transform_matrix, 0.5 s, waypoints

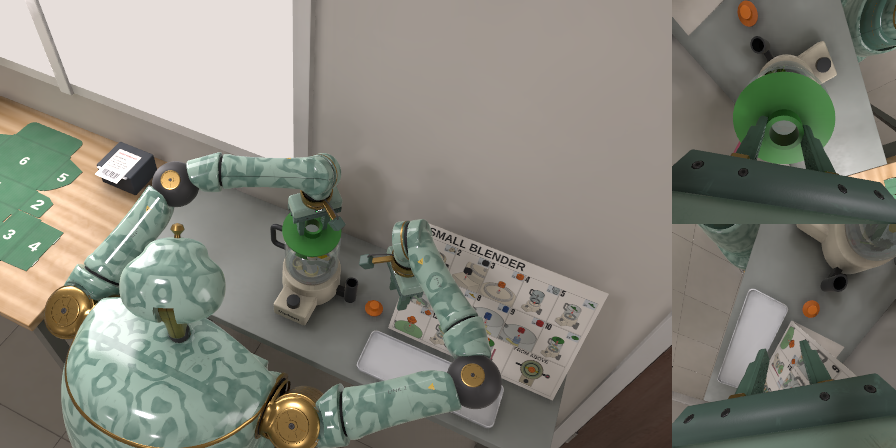R 463 -300 199, 0 0 -100, 77 64 1, 44. L 525 -55 235, 9 9 -99, -71 71 0, 46. Base. Camera -243 -409 1318, 58 22 -78, 42 -91 5
right matrix: -0.635 0.772 0.004 0.463 0.772 0.635 0.003 -0.300 -0.001 0.005 -1.000 0.199; gripper: 0.044
left matrix: -0.700 -0.708 0.090 0.525 -0.702 0.706 0.091 -0.055 -0.128 0.000 -0.992 0.235; gripper: 0.046
base: 0.000 0.000 0.000

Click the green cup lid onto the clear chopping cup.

right matrix: -0.635 0.772 0.004 0.463 0.772 0.635 0.002 -0.300 -0.001 0.005 -1.000 0.199
left matrix: -0.700 -0.708 0.089 0.517 -0.703 0.706 0.090 -0.062 -0.127 0.000 -0.992 0.227; gripper: 0.036
